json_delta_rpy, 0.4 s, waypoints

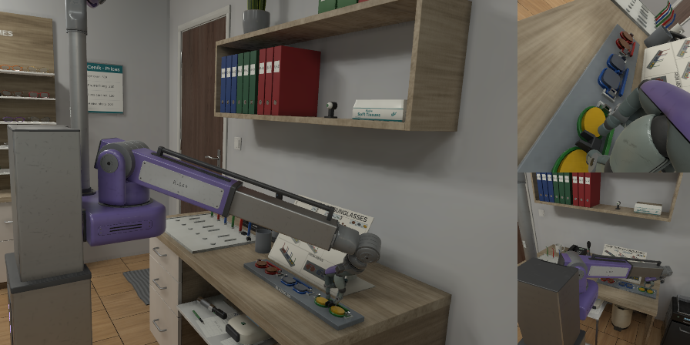R 562 -408 52, 1 2 -100, 8 100 2, 3, tips 15 33 122, 16 69 123, 7 33 71, -8 28 65, -17 30 57. Base. Camera -307 -1211 618, 57 81 -15, 82 -57 4

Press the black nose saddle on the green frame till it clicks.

{"arm": {"position": {"x": 1.8, "y": 18.7, "z": 10.2}, "rotation": {"roll": 0.3, "pitch": 0.6, "yaw": 0.0}, "grip": 0.16, "thumb": {"thumb_x": 0.2, "thumb_y": -8.5, "thumb_z": 0.5}, "index": {"index_x": -0.6, "index_y": 3.0, "index_z": 0.0}, "middle": {"middle_x": -1.0, "middle_y": 2.4, "middle_z": 13.1}, "ring": {"ring_x": -1.0, "ring_y": 2.3, "ring_z": 11.1}, "little": {"little_x": -0.1, "little_y": 0.8, "little_z": 8.3}}, "base": {"forward": 0.2, "left": -0.5, "turn_left": 0.0}}
